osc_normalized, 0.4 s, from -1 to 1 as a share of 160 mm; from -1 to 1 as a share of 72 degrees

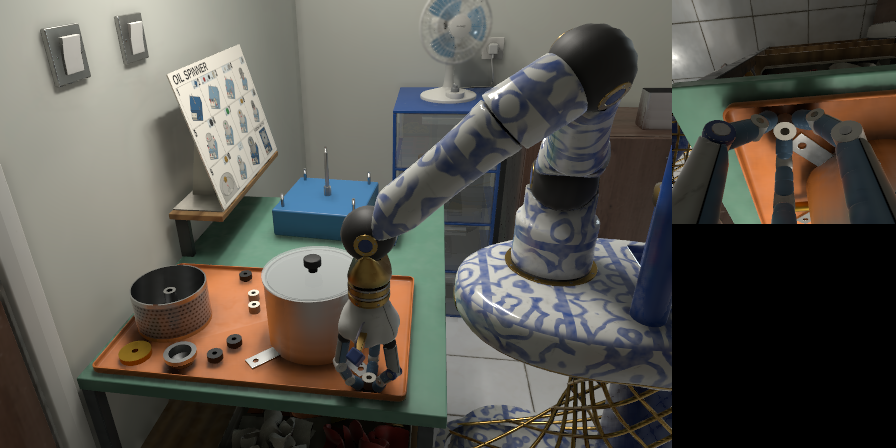R 362 278 20, 0 0 -100, 83 -56 0, 18, tips 0 -16 147, 15 9 148, -15 9 147. Base. Camera 280 899 594, 18 -88 -44, -98 -18 -4

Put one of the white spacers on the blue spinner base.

[0.000, 0.001, 0.060, 0.000, 0.000, 0.000, 0.99, 0.000, 0.060, -0.025, -0.074, -0.041, -0.043, 0.073, -0.047, -0.038, 0.000, 0.000, 0.000]
